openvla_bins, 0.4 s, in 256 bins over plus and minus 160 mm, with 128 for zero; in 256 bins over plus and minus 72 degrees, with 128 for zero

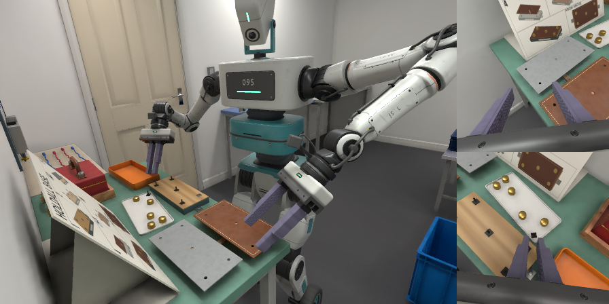R -293 73 954, -8 96 -26, -97 -2 24, 16. L 61 173 540, -68 73 10, -21 -33 92, 76. Base. Camera 1281, -7 -94 -34

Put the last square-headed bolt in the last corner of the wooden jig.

121 159 112 129 128 128 31 128 128 128 128 128 128 152 128 128 128
